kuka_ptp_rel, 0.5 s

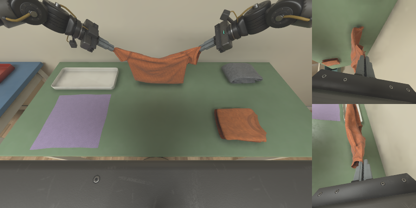R joints 116 45 -121 91 -29 28 -125, 650 -224 269, 31 64 -70, 92 -1 39, 2. L joints 110 46 -109 88 -39 27 49, 652 221 269, 30 -65 -70, 92 -1 40, 3. Torso joints 704. Base. Head 0 57. Camera 120 0 586, 54 0 -84, 0 -100 0

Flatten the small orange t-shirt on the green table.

R: PTP_REL {A1 -2.48, A2 6.04, A3 -3.24, A4 15.28, A5 3.59, A6 -15.10, A7 -1.60}
R: GRIP(5.6)
L: PTP_REL {A1 -3.57, A2 6.83, A3 -2.50, A4 16.23, A5 4.67, A6 -14.62, A7 0.92}
L: GRIP(0.0)
